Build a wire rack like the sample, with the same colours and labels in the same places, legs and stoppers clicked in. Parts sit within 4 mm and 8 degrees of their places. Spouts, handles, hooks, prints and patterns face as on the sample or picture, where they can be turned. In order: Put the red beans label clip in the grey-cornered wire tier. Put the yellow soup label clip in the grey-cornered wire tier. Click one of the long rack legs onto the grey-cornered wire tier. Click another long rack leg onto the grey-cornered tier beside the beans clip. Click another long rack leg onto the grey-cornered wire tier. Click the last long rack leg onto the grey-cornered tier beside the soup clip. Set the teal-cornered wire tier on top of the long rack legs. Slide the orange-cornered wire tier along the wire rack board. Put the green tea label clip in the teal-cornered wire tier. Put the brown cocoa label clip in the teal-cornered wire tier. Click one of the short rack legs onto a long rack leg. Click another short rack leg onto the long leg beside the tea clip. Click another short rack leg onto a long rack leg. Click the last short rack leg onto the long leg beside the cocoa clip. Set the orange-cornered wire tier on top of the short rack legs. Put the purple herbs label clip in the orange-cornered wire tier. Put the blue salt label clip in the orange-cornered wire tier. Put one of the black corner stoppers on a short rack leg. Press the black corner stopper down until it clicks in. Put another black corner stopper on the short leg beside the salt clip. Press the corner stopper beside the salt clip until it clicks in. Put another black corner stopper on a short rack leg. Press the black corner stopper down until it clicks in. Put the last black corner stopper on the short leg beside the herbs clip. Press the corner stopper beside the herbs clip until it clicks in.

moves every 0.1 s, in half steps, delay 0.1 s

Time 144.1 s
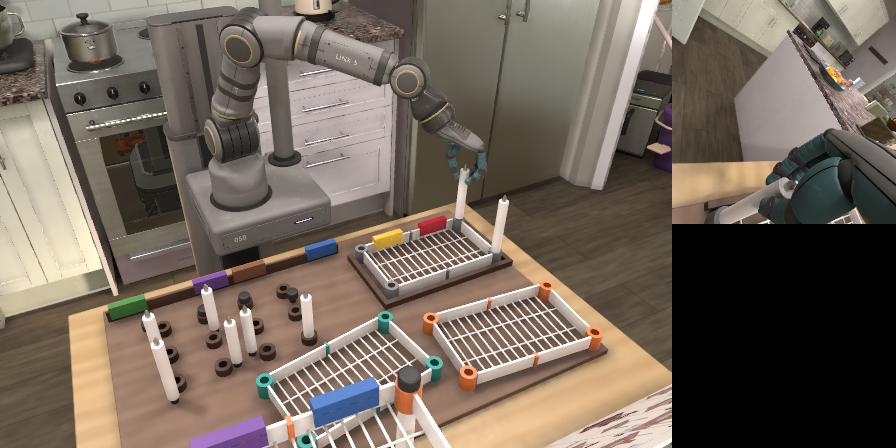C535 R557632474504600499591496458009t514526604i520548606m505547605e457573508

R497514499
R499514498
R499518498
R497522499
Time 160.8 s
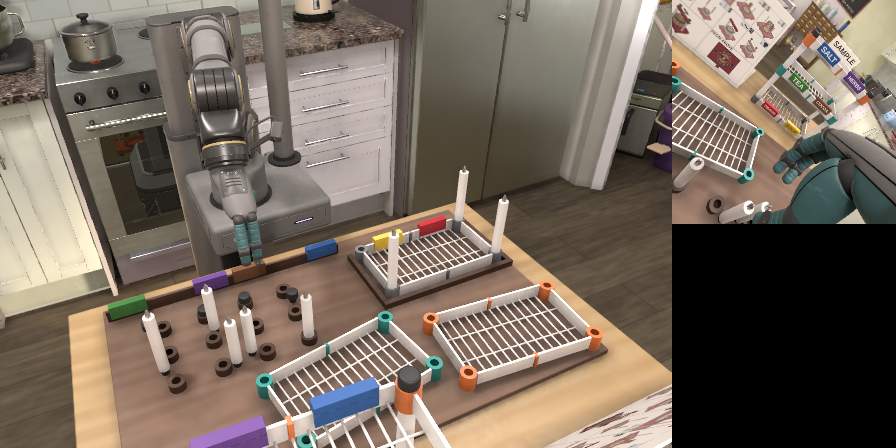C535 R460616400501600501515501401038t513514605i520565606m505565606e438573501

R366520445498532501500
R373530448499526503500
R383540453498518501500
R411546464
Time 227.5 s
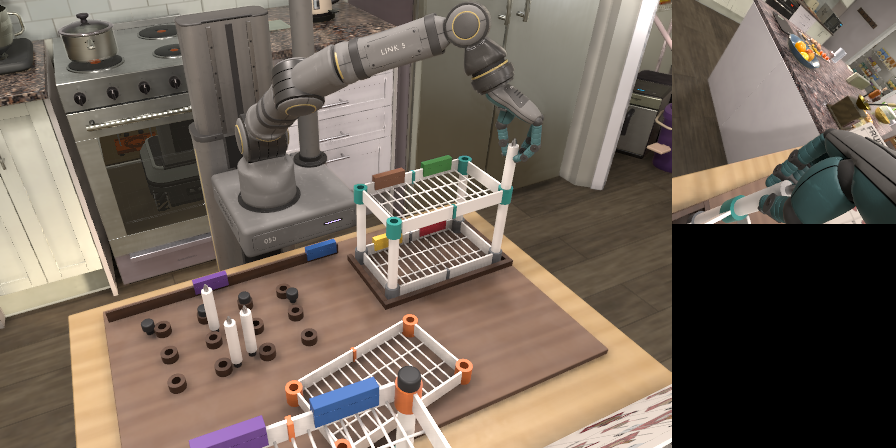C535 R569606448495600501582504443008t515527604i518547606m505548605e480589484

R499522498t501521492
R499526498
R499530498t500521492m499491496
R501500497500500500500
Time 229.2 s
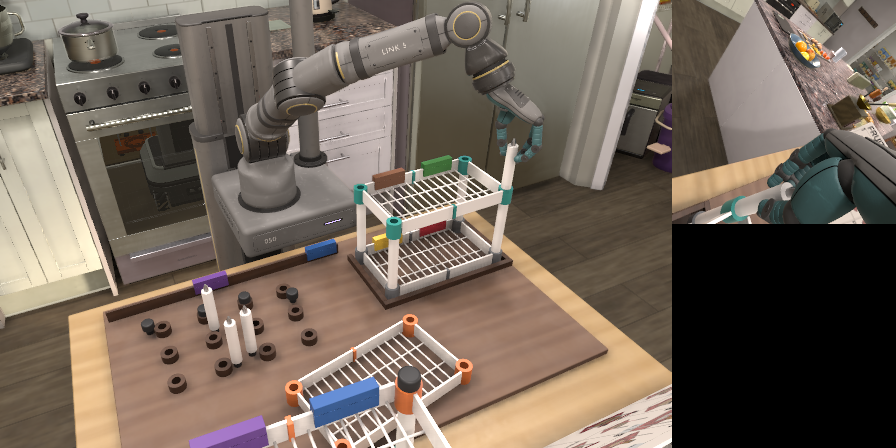C535 R569606448495600501582505443013t514524604i518549606m504550605e481589484

R484444486t499489500i501513499m501512500
R467438474t499493500i502511499
R435448453500504500500t500498500i502505500
R407466438500506500500
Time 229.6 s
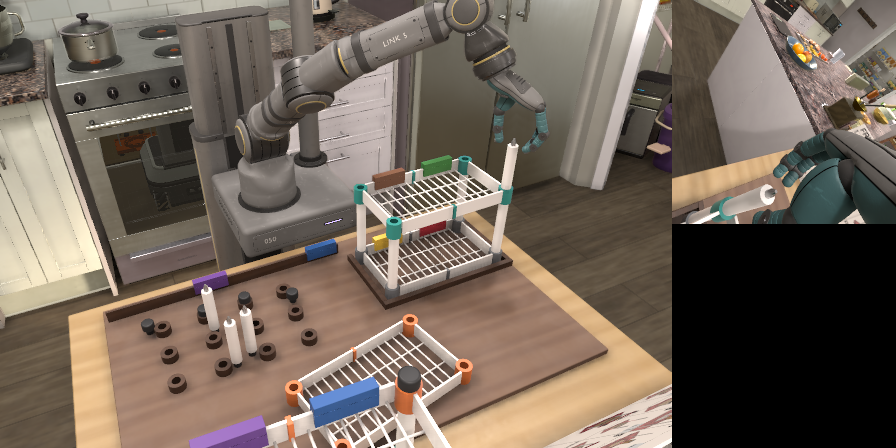C535 R567597446495600501582505443037t513513604i519563605m505563605e485589487

R381490428499514498500t500501500m501501500e393476466
R370508429499518498500
R366522433499524498500
R366530438500526500500
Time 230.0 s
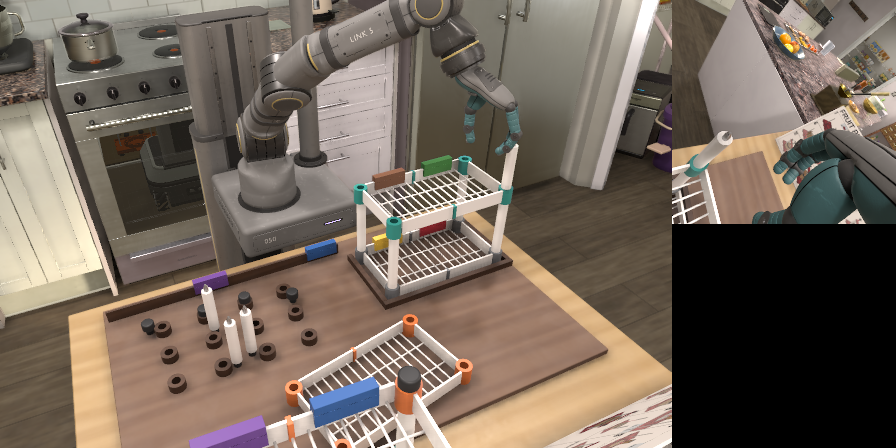C535 R549596434496600501577504437038t513514604i520565605m506564605e466585482

R365536441500530500500e381486507
R364540442500532500500e390492513
R365542443501534497500
R364544446501534497500
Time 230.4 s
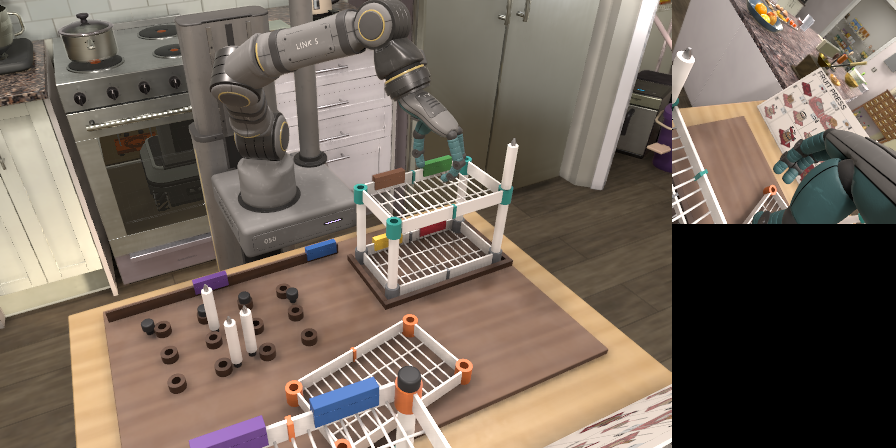C535 R528601425496600501566503425038t513514604i520565605m506564605e448583483

R366544445499536498500
R364546446499536498500e424502529
R366546445499534498500e432506527
R366546445499532498500e436510522
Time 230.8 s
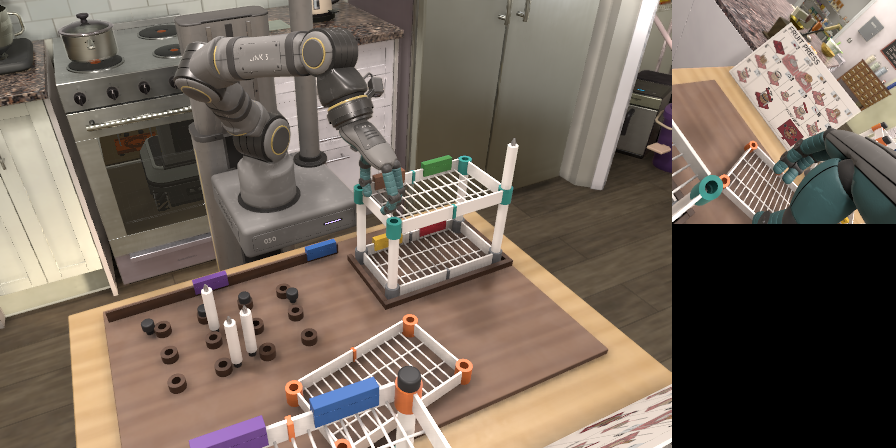C535 R509608417498600501552502415038t513514604i520565605m506564605e438582487

R369546446500532500500e445512521
R369548446498530501500e451514517
R369550443498526501500e455520512
R371552442498522501500e458524505
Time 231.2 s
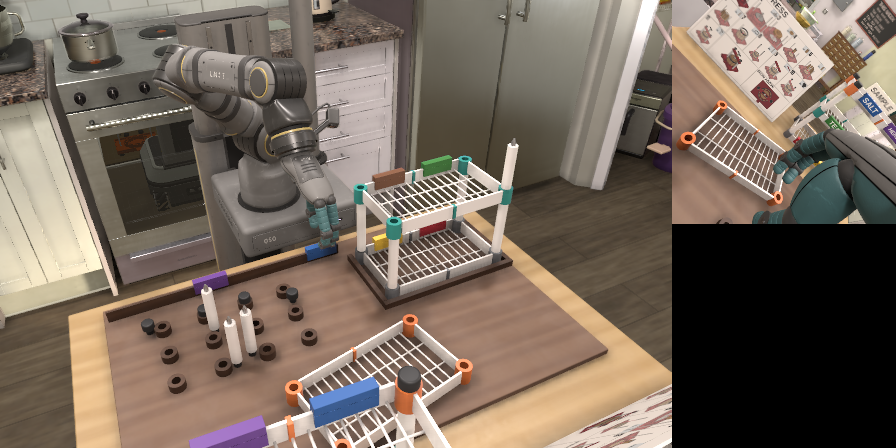C535 R485616407499600501534501406038t513514604i520565605m506564605e426585491

R378558442500516500500e460530497
R390562446500512500500e462534493
R419564459
R447558472
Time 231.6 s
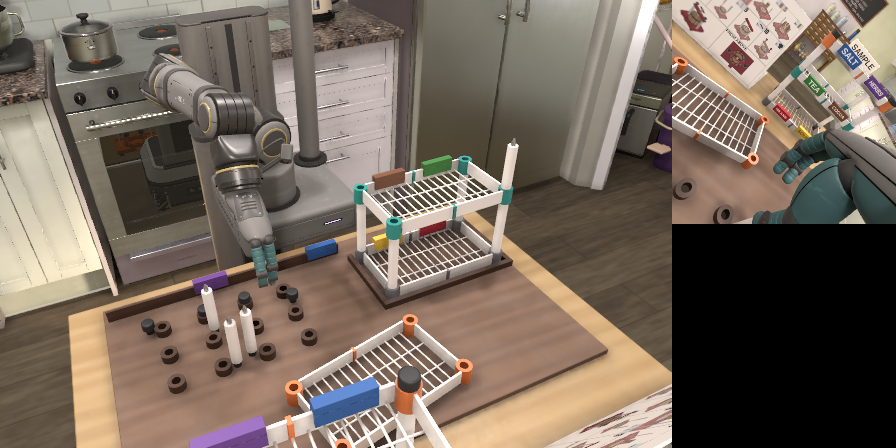C535 R468624398499600501526501404038t513514604i520565605m506564605e421588490

R474540486
hold
R499508498
hold
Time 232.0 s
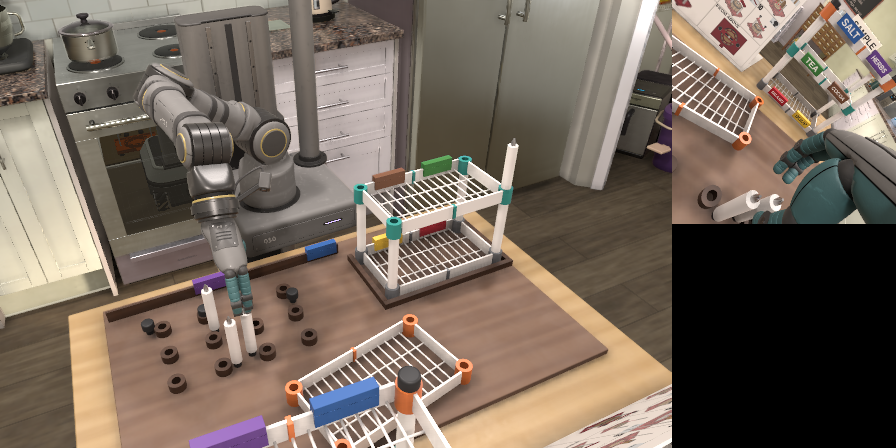C535 R461632395499600501525501403038t513514604i520565605m506564605e418592489

hold
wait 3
R503500501
hold
hold
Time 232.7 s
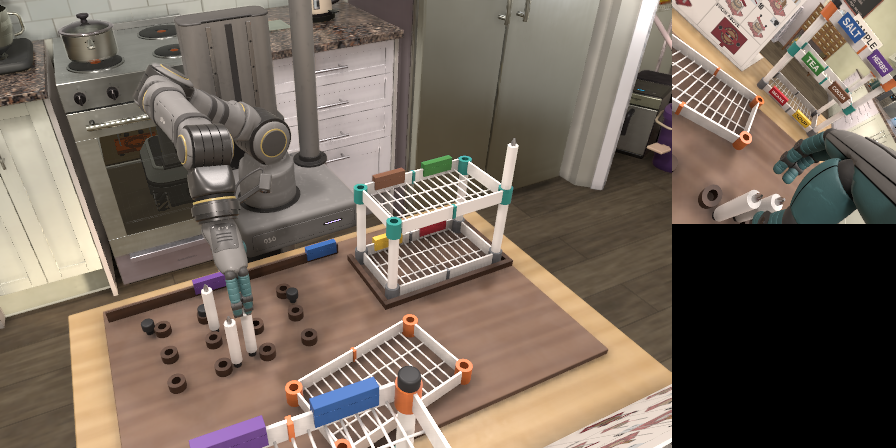C535 R462632395499600501525501403038t513514604i520565605m506564605e418592489

hold
hold
R502512499499500498500t500505500i500495500m500496501
R502524499
R503542501t500505500i500494500m500495500
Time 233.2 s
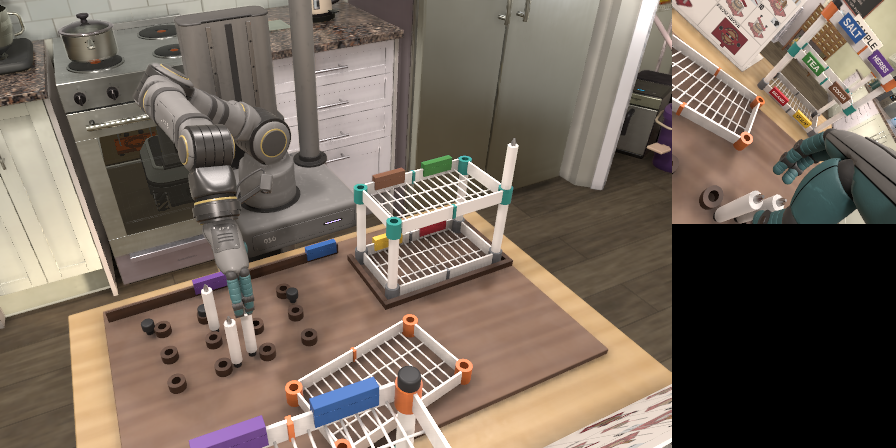C535 R462634395500600500525500403032t513517604i520561606m506562606e418592489

R503548501t500504500i500494500m500494500
R501548502t500504500i500494500m500494500
R500542500i500494500m500495500
R500528500t500504500i500494500m500494500
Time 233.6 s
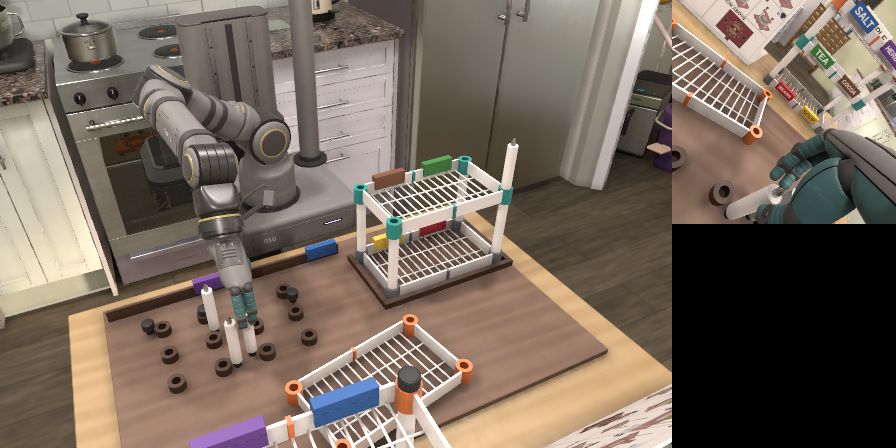C535 R462640395500600500525500403022t513521604i520555606m506556606e417593489

R500516500t500504500i500494500m500494500
R502506499t500504500i500494500m500494500
R499502498t500504500i500494500m500494500
R499502498t499500500i500498500m500494500
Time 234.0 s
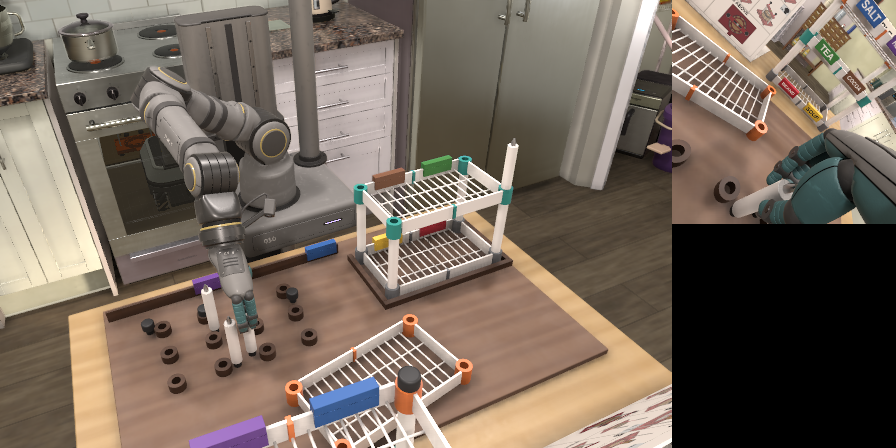C535 R462643395500600500525500403012t513524605i520549606m506549606e417593489

Rt500504499i499497499m500498499
R500502500t501511497i499495498m499497498
Rt501517494i499494497m499495496e494506502
Rt501514496m499495497
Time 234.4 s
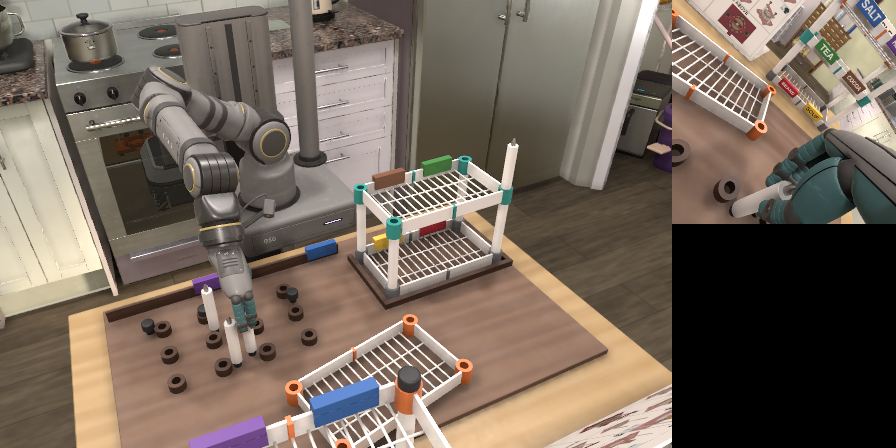C535 R462643395500600500525500403009t513525604i520547606m505548605e417593489

Rt501514496i498493497m500494497
Rm500493497
hold
R502490499t501514496i498492498
R502470499t501515496
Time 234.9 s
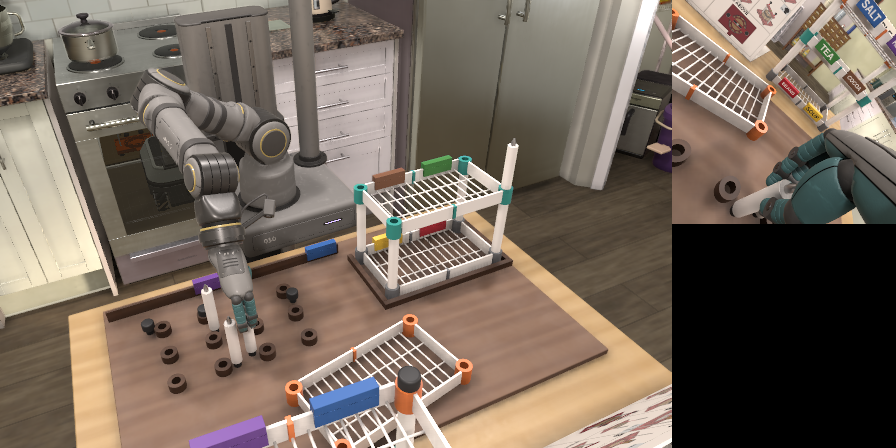C535 R462644395500600500525500403009t513526604i520547605m506548605e416594489

R507444503i499492497
R514420510t501515495i499491496m499492496
R532406527499498498500
R550402546499494498500e516464525
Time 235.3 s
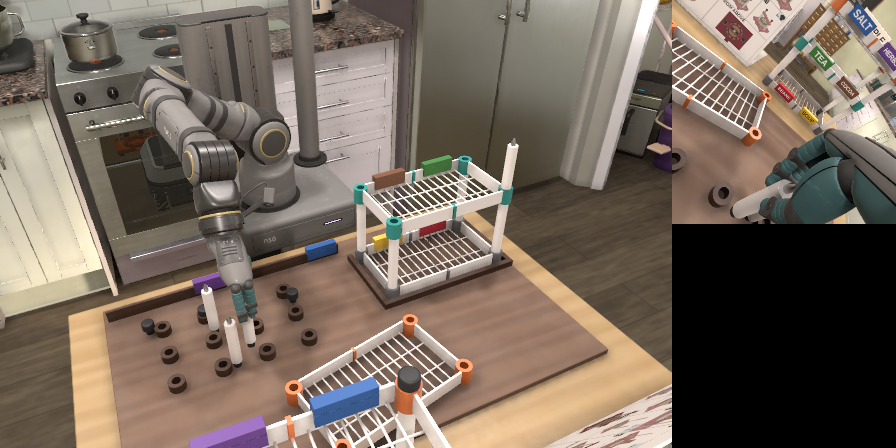C535 R463635396500600500525500403009t513526604i521546605m505548605e418591491

R571408564500490500500e515464531
R586416576500484500500e515468528
R593422581501480502500e516470525
R596428584501474502500
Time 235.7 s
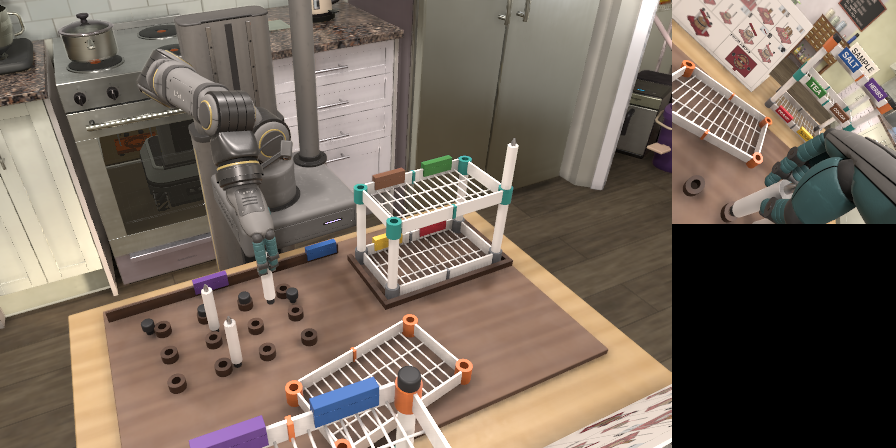C535 R474620406500600499530499405008t513526604i521546605m505548605e421585495

R597432583501470502500
R598438585502468499500
R601440585502466499500
R603444584502464499500
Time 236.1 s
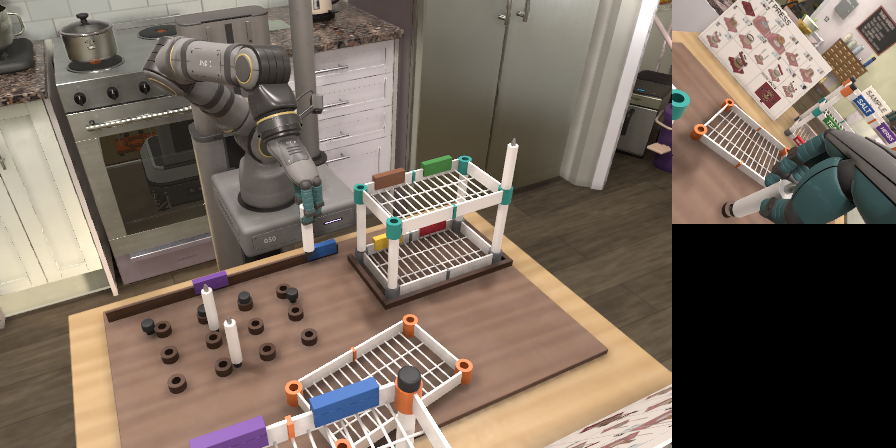C535 R490609420500600500545500411008t513526604i521546605m505548605e424581498

R606446585502462499500e529492489
R606450585502460499500e533492484
R608454585502460499500t503515495e539492483
R608458585500462500500e546488483
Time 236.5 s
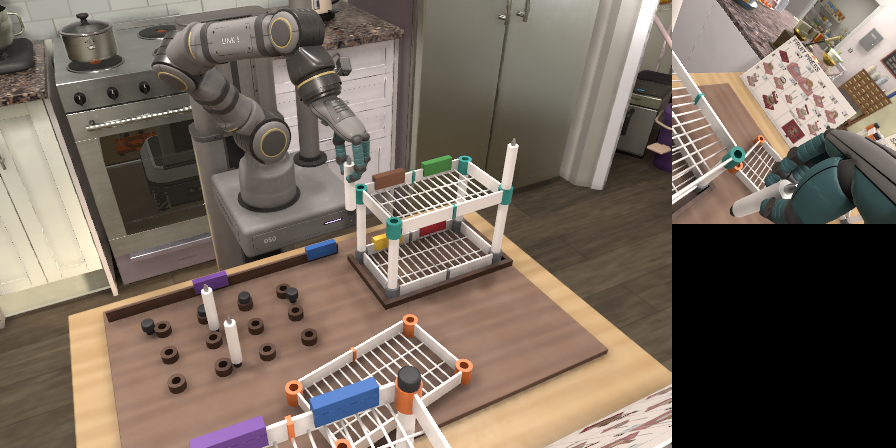C535 R504602432500600500561500421008t513526604i521546605m505548605e428580497

R611464586501462502500
R611468586500464500500
R612474588502466499500
R612478588502468499500
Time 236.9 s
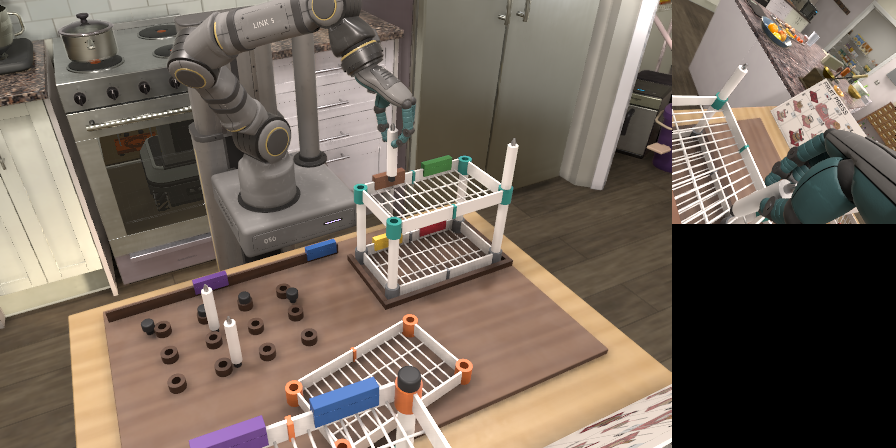C535 R524595448499600500578501437008t513526604i521546605m505548605e438577494

R614486587502472499500
R616496585500476500500
R612510583500482500500e575490502
R604524579500488500500e569494504
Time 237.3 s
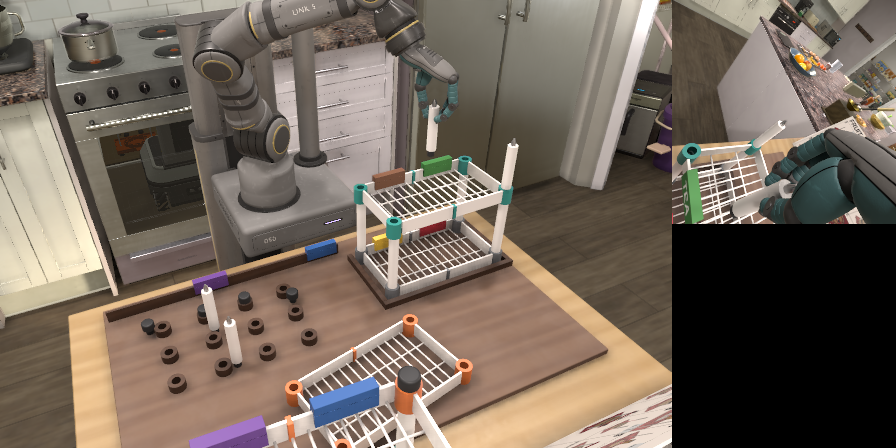C535 R542593463499600501587501450008t513526604i521546605m505548605e451575494

R586538564499492498500
R558546544
R531542523
R511528507
